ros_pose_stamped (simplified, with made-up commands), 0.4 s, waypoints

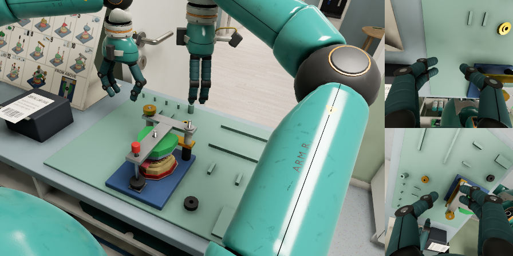R 520 -33 176, -3 -3 -100, -86 -50 4, 40, tips 0 -29 145, 12 28 147, -12 28 146. L 521 163 111, 0 0 -100, 0 -100 0, 41, tips 0 30 146, 12 -29 146, -12 -29 147. Base. Camera 24 -224 467, 75 29 -60, 41 -91 8
right_pose: {position: {x: 0.5195, y: -0.0335, z: 0.1762}, orientation: {x: 0.867, y: -0.498, z: -0.003, w: 0.020}}
right_gripper: {position: 0.0400}
right_thumb: {thumb_x: 0.0000, thumb_y: -0.0292, thumb_z: 0.1454}
right_index: {index_x: 0.0115, index_y: 0.0280, index_z: 0.1468}
right_middle: {middle_x: -0.0115, middle_y: 0.0276, middle_z: 0.1464}
left_pose: {position: {x: 0.5211, y: 0.1629, z: 0.1107}, orientation: {x: 1.000, y: 0.000, z: -0.001, w: 0.000}}
left_gripper: {position: 0.0413}
left_thumb: {thumb_x: 0.0000, thumb_y: 0.0297, thumb_z: 0.1455}
left_index: {index_x: 0.0115, index_y: -0.0289, index_z: 0.1464}
left_middle: {middle_x: -0.0115, middle_y: -0.0286, middle_z: 0.1466}
base: {forward: 0.0000, left: 0.0000, turn_left: 0.000}

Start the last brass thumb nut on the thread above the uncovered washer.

right_pose: {position: {x: 0.5945, y: 0.0127, z: 0.0561}, orientation: {x: 0.851, y: -0.524, z: -0.006, w: 0.023}}
right_gripper: {position: 0.0412}
right_thumb: {thumb_x: 0.0000, thumb_y: -0.0298, thumb_z: 0.1453}
right_index: {index_x: 0.0115, index_y: 0.0288, index_z: 0.1467}
right_middle: {middle_x: -0.0115, middle_y: 0.0283, middle_z: 0.1463}
left_pose: {position: {x: 0.5216, y: 0.1629, z: 0.1108}, orientation: {x: 1.000, y: 0.000, z: -0.001, w: 0.001}}
left_gripper: {position: 0.0414}
left_thumb: {thumb_x: 0.0000, thumb_y: 0.0305, thumb_z: 0.1454}
left_index: {index_x: 0.0115, index_y: -0.0285, index_z: 0.1471}
left_middle: {middle_x: -0.0115, middle_y: -0.0287, middle_z: 0.1466}
base: {forward: -0.0001, left: 0.0000, turn_left: 0.000}
